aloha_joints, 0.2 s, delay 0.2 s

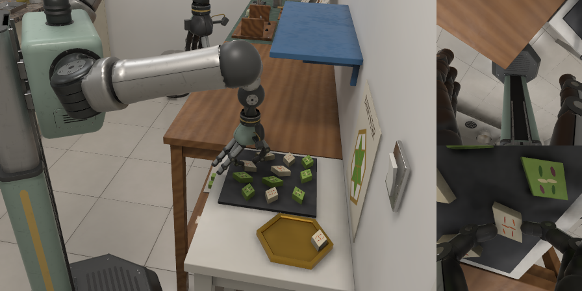R joints 108 32 -120 104 -67 8 -19, 525 -182 26, 2 -2 -100, -100 2 -2, 26, tips 0 -23 130, 23 103 129, 0 21 132, -23 102 129. L joints 141 23 -117 108 -72 42 -100, 473 108 272, 0 0 -100, 0 -100 0, 126, tips 0 76 145, 23 -74 147, 0 -74 147, -23 -74 147. Torso joints 688. Base. Camera 34 -1141 741, 32 79 -52, 93 -37 2
[2.456, 0.407, -2.045, 1.882, -1.251, 0.735, -1.742, 1.00, 0.000, 0.076, 0.145, 0.023, -0.074, 0.147, 0.000, -0.074, 0.147, -0.023, -0.074, 0.147, 1.881, 0.560, -2.098, 1.812, -1.171, 0.147, -0.331, 0.21, 0.000, -0.023, 0.130, 0.023, 0.103, 0.129, 0.000, 0.021, 0.132, -0.023, 0.102, 0.129, 0.688, 0.000, 0.000, 0.000]

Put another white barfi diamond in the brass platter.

[2.456, 0.407, -2.045, 1.883, -1.251, 0.734, -1.742, 1.00, 0.000, 0.076, 0.145, 0.023, -0.074, 0.147, 0.000, -0.074, 0.147, -0.023, -0.074, 0.147, 1.889, 0.561, -2.094, 1.815, -1.178, 0.154, -0.329, 0.09, 0.000, -0.021, 0.127, 0.023, 0.096, 0.135, 0.000, 0.016, 0.129, -0.023, 0.096, 0.134, 0.688, 0.000, 0.000, 0.000]
